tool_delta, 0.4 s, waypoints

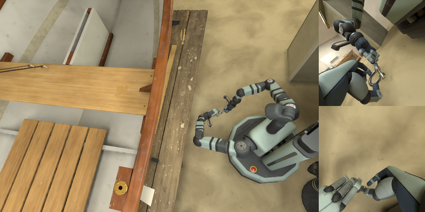R 226 1784 669, -75 44 -50, 30 89 34, 1, tips 11 29 104, 14 48 105, 6 37 53, -8 36 47. L 183 1804 673, 34 91 24, -75 42 -51, 13, tips 13 -21 91, 14 -57 92, 6 -37 53, -9 -36 46. Camera 1917, -18 90 40, 98 19 0

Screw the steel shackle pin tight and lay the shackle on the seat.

R500499493500500413503t501498500i499503500m500499507r500498506 L500500500500500500487t501490495i502512494m500500500r500500500
